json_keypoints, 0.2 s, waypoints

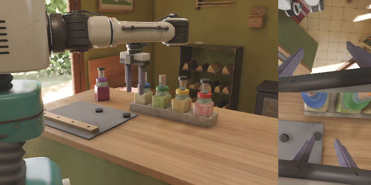R 384 -518 129, 0 0 -100, -86 -52 0, 58. L 316 197 289, 0 0 -100, 0 100 0, 128. Base. Camera -701 -144 439, 91 -33 -27, -34 -94 0
{"right": {"points": [384.2, -518.1, 249.4, 417.1, -498.1, 129.3, 350.4, -538.6, 129.6]}, "left": {"points": [316.0, 197.5, 409.3, 316.0, 271.5, 289.4, 316.2, 123.5, 289.3]}, "base": [0.0, 0.0, 0.000]}

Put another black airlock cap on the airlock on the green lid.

{"right": {"points": [394.5, -485.1, 181.1, 428.1, -464.5, 61.2, 362.1, -506.1, 61.0]}, "left": {"points": [316.1, 197.4, 409.2, 316.1, 271.4, 289.2, 316.3, 123.4, 289.2]}}
